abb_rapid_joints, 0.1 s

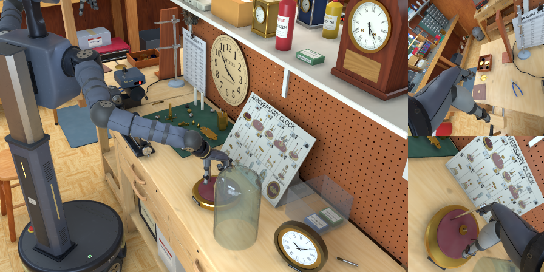R joints 100 135 -111 68 117 -44 -64, 60 -807 98, -4 -17 -98, 94 -34 2, 96, tips 15 -12 123, 24 105 124, 6 105 126, -10 40 66, -21 39 60. L joints 109 43 -72 102 78 -98 56, 540 175 456, 0 0 -100, -100 0 0, 96, tips 15 12 123, 21 -106 124, 4 -106 125, -13 -107 122, -28 -104 102. Torso joints 718. Base. Camera -1114 -1381 1111, 74 40 -54, 48 -88 0
T_ROB_R: MoveAbsJ [100.5,134.6,-110.8,68.0,117.2,-44.4,-64.1], vmax, fine, tool0;
T_ROB_R: g_MoveTo 96.0;
T_ROB_R: Set_thumb [14.8,-11.8,123.1];
T_ROB_R: Set_index [23.6,105.5,123.9];
T_ROB_R: Set_middle [6.1,104.8,125.6];
T_ROB_R: Set_ring [-9.8,40.2,65.8];
T_ROB_R: Set_little [-21.0,39.2,59.8];
T_ROB_L: MoveAbsJ [108.6,42.7,-71.5,101.8,77.9,-98.2,56.1], vmax, fine, tool0;
T_ROB_L: g_MoveTo 96.0;
T_ROB_L: Set_thumb [15.1,12.0,123.1];
T_ROB_L: Set_index [21.1,-105.7,124.2];
T_ROB_L: Set_middle [4.0,-106.2,125.3];
T_ROB_L: Set_ring [-12.5,-106.9,121.5];
T_ROB_L: Set_little [-28.1,-104.4,102.2];
Set_torso [718.2];
Set_base [0.0,0.0,0.0];

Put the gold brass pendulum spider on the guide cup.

T_ROB_R: MoveAbsJ [99.2,135.0,-109.6,69.0,117.1,-44.8,-63.3], vmax, fine, tool0;
T_ROB_R: Set_thumb [14.8,-9.5,124.2];
T_ROB_R: Set_index [23.2,104.0,125.2];
T_ROB_R: Set_middle [6.0,104.0,125.6];
T_ROB_R: Set_ring [-9.9,40.6,65.2];
T_ROB_R: Set_little [-20.7,39.3,59.9];
T_ROB_L: MoveAbsJ [108.6,42.7,-71.5,101.8,78.0,-98.2,56.0], vmax, fine, tool0;
